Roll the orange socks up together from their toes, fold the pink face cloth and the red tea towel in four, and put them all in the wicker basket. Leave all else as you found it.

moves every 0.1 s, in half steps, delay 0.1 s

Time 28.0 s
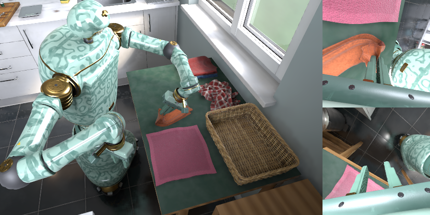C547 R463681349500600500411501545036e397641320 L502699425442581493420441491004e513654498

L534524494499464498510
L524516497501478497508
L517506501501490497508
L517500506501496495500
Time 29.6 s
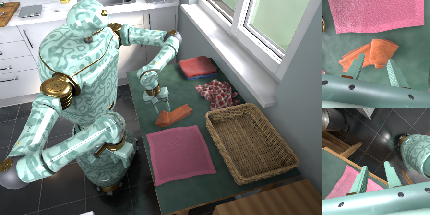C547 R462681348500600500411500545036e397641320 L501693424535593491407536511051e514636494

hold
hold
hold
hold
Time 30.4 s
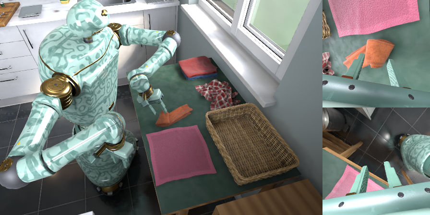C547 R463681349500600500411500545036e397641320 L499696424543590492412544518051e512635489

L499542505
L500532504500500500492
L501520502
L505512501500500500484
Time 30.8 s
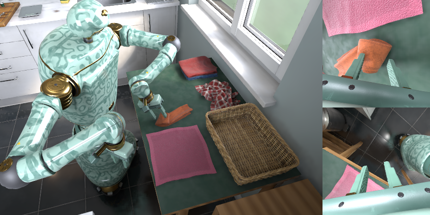C547 R463681349500600500411500545036e397641320 L499706425543590492412544518043e512642490

L511506498
L514504496500500500490
L515504498500500500490
L513504499500500500491
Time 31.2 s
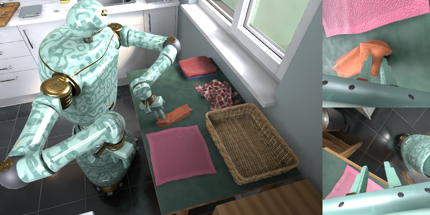C547 R463681349500600500411500545036e397641320 L501707424543590492412544518019e513643490

L512504497499500498491
L512504497497500499495e501514506
L506502499498500501495e501512506
L496500500501500502500
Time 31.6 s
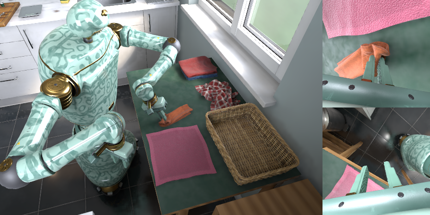C547 R462681349500600500411501545036e397641320 L504708424543590491412544518008e513645492

L469494502503500510500
L440490501503500517500
L417488501504500526500
L406486502507500531500
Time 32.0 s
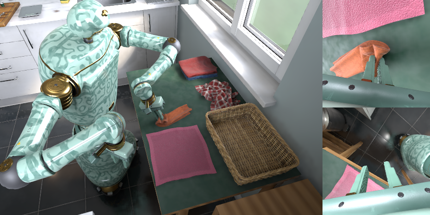C547 R463681349500600500411500545036e397641320 L497707424537593493409538518008e512644490

L421484505507498535500
L454480504507496535500e502508508
L493474504506494541500
L525472504506490545500
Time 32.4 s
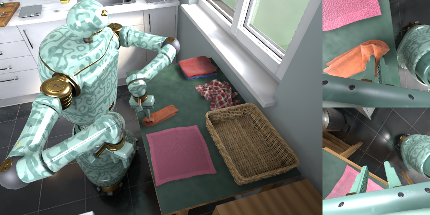C547 R462681349500600500411500545036e397641320 L481703425513599498403513518008e512642488

L535472505506484557500
L535472507506480566500
L536478509503474563500
L538486510500470556500
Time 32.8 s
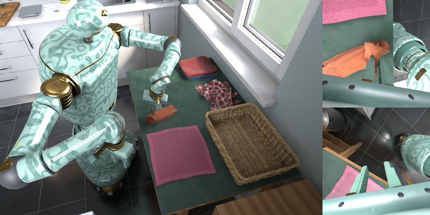C547 R463681349500600500411501545036e397641320 L488697426471596501405471507008e514646497

L544500511499466538500
L548514514499462522500
L542522512500466512500
L534526510500472504500
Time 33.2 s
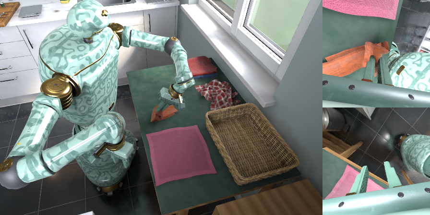C547 R463681349500600500411500545036e397641320 L498697428444582489419443485008e515652505

L526522508500480500500
L520514507501488497512
L515506505501494497500
L513498506501498495515
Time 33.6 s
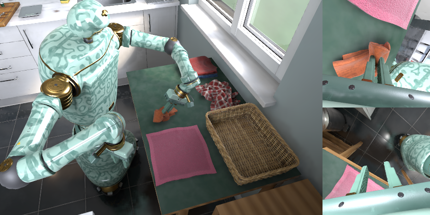C547 R463681349500600500411500545036e397641320 L504701430445581480424442472007e514655510

L525492511505500488500
L534486515508500482505
L527474510510502471500
L509464504512504458522
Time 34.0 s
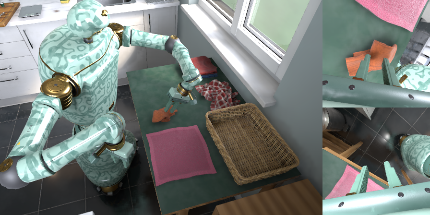C547 R463681349500600500411500545036e397641320 L510700432452586482419449470027e515652511

L477468493518506440500e505438476
L452476482522508424504e499424443
L437484477527510419500e487408403
L436486478525510425500e467400378
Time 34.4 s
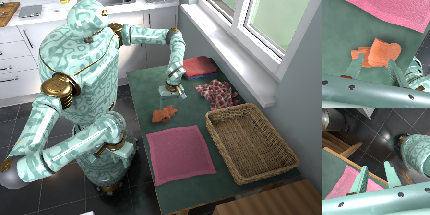C547 R463681349500600500411500545036e397641320 L506694430494600496405493470054e516638505

L448488482520506439500e454418383
L462490487514504457500
L480494493507502480500
hold
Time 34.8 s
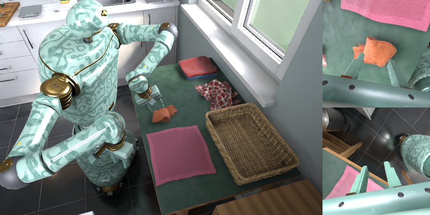C547 R462681349500600500411500545036e397641320 L494691426540591510412542477054e507620481

L500500500500500500500
L498500501
hold
L498500501
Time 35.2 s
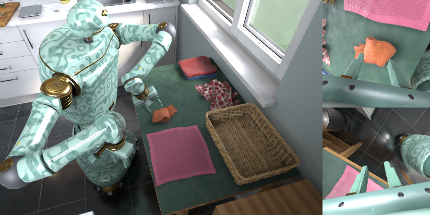C547 R463681349500600500411500545036e397641320 L494691426543590511413544478054e505619479

L497512502
L495524503
L491540505
L491550508
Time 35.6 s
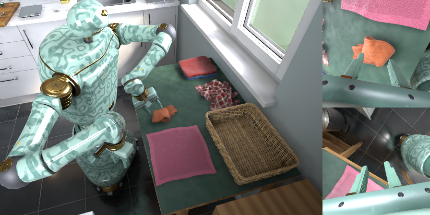C547 R463681349500600500411500545036e397641320 L493694426543590510413544478054e506620478

L491548508
L492538507500500500494e504534495
L498526504
L504514502500500500484
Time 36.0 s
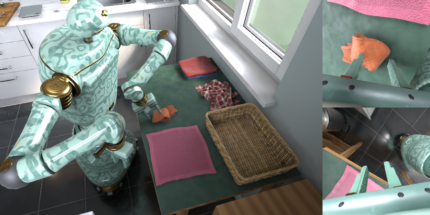C547 R463681349500600500411500545036e397641320 L491704428543590511413544478048e506628476

L509506504
L512502505500500500490
L514502504500500500490
L514502504500500500490
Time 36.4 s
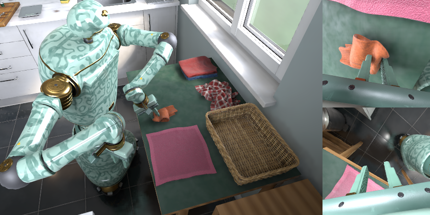C547 R462681349500600500411501545036e397641320 L493706428543590511413544478022e507630478

L514502504500500500490
L512502505498500501494
L508502505498500501494
L499500503501500502500
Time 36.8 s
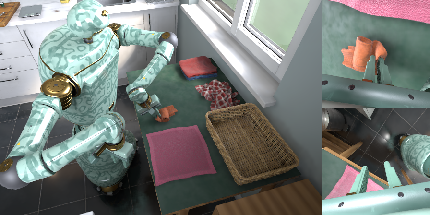C547 R462681349500600500411500545036e397641320 L496707429543590510413544478006e508631480

L478494502500500507500
L450488502496500514500
L423488504494500522500
L406488502492500530500
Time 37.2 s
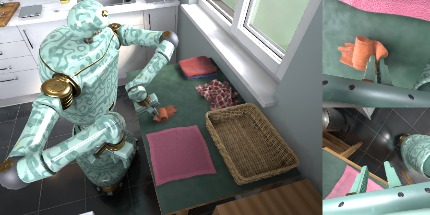C547 R463681349500600500411500545036e397641320 L491706429537592509411539477006e508630480

L415484502492500533500e508518514
L437480503491500536500
L481474504490500538500
L521470504490502543500
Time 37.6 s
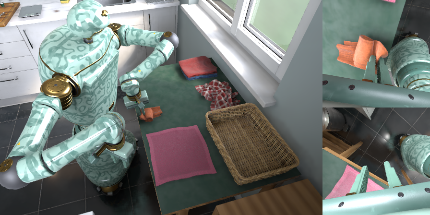C547 R462681349500600500411500545036e397641320 L474703430515599503404515476006e510632483

L537470504488504554500
L538470505485506565500
L538476510487506564500
L541484511488508558490
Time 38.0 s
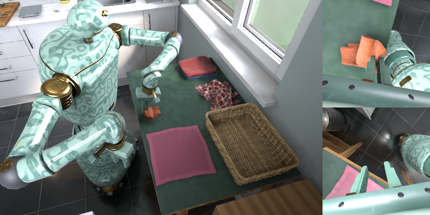C547 R463681349500600500411500545036e397641320 L480696431474596495406474480006e515643503

L548498511491510540500
L552512513496510521500
L547522512500508504500
L541528511500508493500
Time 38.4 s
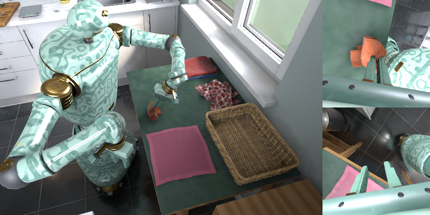C547 R463681349500600500411501545036e397641320 L492696434444583492418444489005e515651510

L530524508500506488500
L520518507501504490500
hold
L501502502501502497500
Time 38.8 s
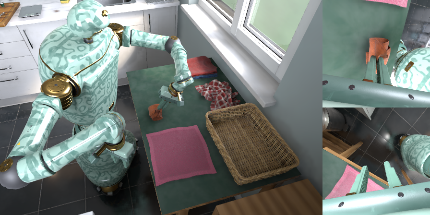C547 R463681349500600500411500545036e397641320 L498700435449586495414449492005e515652510

hold
hold
hold
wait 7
R517504506500488500500 L500500500500500500508
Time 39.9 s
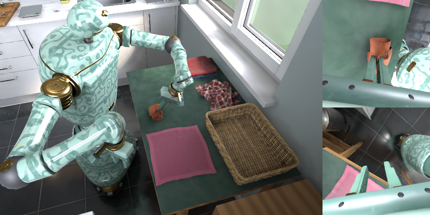C547 R463681349500600500411500545036e397641320 L498701435450587495414450492005e515652509

R539512514500472500494 L503500501500500500512
R566522521500454500500 L507498500501500497500
R588528527500438500500 L510496501500500496507
R594530530498436501500 L520494502500500493500
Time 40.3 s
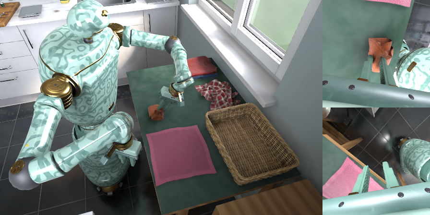C547 R471684351500600500403500526030e407644320 L499700435451587496413451492017e515652509

R587528530497444499500 L527488503501500490500
R564520522499458498500 L527474498501498483500
R539512514501474497500 L517460490503498477504
R518504508 L489454469504496472500e501458469
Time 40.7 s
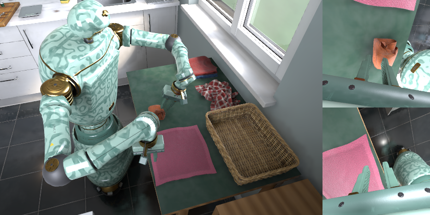C547 R489690357499600500401499484030e426647324 L504698435458591496410458491024e515648509

R505500501 L458460448505494469500e496456446
R499498498500500500500 L437472433507492468500e490454424
L428488426505490469500
L428500426503490470500
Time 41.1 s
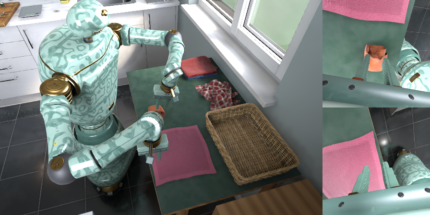C547 R492691358500600500402500479030e428647325 L497689425480598499403480486028e514638498

L435506437502492476503
L452508454501496486500
L471508471499498491500
L486504488
